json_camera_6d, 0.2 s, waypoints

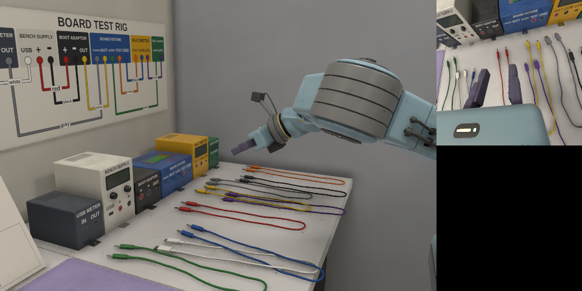R 61 2 924, -78 40 47, 41 -22 88, 35. Base. Camera 393, 0 -97 -24
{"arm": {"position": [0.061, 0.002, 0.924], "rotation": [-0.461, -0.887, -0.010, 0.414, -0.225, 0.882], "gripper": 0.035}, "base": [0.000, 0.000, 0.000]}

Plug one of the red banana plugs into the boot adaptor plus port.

{"arm": {"position": [0.029, 0.040, 0.924], "rotation": [-0.538, -0.842, 0.023, 0.397, -0.230, 0.889], "gripper": 0.021}, "base": [0.000, 0.000, 0.000]}
